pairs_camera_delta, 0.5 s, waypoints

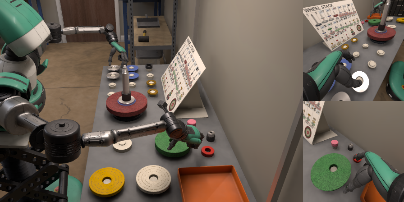R 124 164 1079, -14 63 76, 91 -21 35, 96, tips 15 -12 123, 24 105 124, 6 106 125, -10 40 66, -21 39 60. L -207 -213 1652, -20 98 9, -90 -22 36, 70, tips 15 -4 125, 24 -89 125, 7 -89 125, -10 -40 66, -22 -39 60. Base. Camera 1574, 0 -85 -53

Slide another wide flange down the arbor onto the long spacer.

R: position x=+0 y=+0 z=+0 rotation rx=+0.2 ry=+0.1 rz=+0.1 thumb thumb_x=+1 thumb_y=+0 thumb_z=+0 index index_x=+0 index_y=+0 index_z=+0 middle middle_x=+0 middle_y=+0 middle_z=+0 ring ring_x=+0 ring_y=+0 ring_z=+0 little little_x=+0 little_y=+0 little_z=+0 | L: position x=-13 y=+0 z=+32 rotation rx=+0.2 ry=-0.2 rz=+0.2 grip=+1 thumb thumb_x=+0 thumb_y=+0 thumb_z=+0 index index_x=+0 index_y=+0 index_z=+0 ring ring_x=+0 ring_y=-1 ring_z=-1 little little_x=+0 little_y=+0 little_z=+0 | base forward=+0 left=+0 turn_left=+0.0
